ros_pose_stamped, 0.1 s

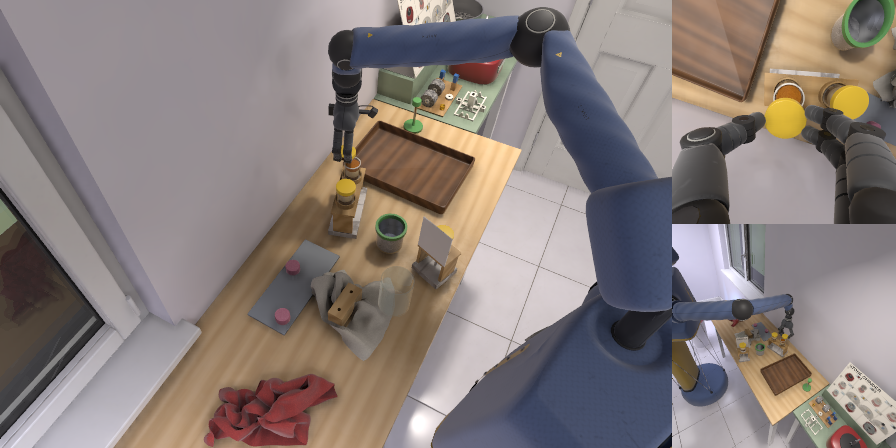R 929 -166 230, 0 0 -100, -70 71 1, 49, tips 0 -36 176, 15 36 178, -15 35 178. Base. Camera 27 481 1294, 51 -34 -79, -56 -83 0
pose: {position: {x: 0.9289, y: -0.1658, z: 0.2296}, orientation: {x: 0.379, y: -0.925, z: -0.002, w: 0.002}}
gripper: {position: 0.0493}
thumb: {thumb_x: 0.0000, thumb_y: -0.0361, thumb_z: 0.1764}
index: {index_x: 0.0152, index_y: 0.0361, index_z: 0.1781}
middle: {middle_x: -0.0152, middle_y: 0.0352, middle_z: 0.1780}
base: {forward: 0.0000, left: 0.0000, turn_left: 0.000}

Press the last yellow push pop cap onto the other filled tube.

pose: {position: {x: 0.9235, y: -0.1695, z: 0.2235}, orientation: {x: 0.379, y: -0.925, z: -0.002, w: 0.001}}
gripper: {position: 0.0344}
thumb: {thumb_x: 0.0000, thumb_y: -0.0288, thumb_z: 0.1750}
index: {index_x: 0.0152, index_y: 0.0300, index_z: 0.1774}
middle: {middle_x: -0.0152, middle_y: 0.0302, middle_z: 0.1775}
base: {forward: 0.0000, left: -0.0001, turn_left: 0.000}
